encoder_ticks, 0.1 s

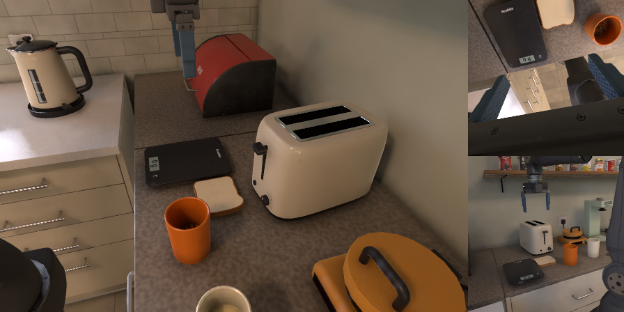R joints -20 8 78 0 94 20, 423 146 316, 0 0 -100, 0 -100 0, 110. Camera 368 -362 471, 23 77 -59, 96 -28 1
1821,2138,2936,2048,3118,2275,110

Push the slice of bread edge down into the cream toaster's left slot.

1823,2138,2944,2048,3110,2251,110
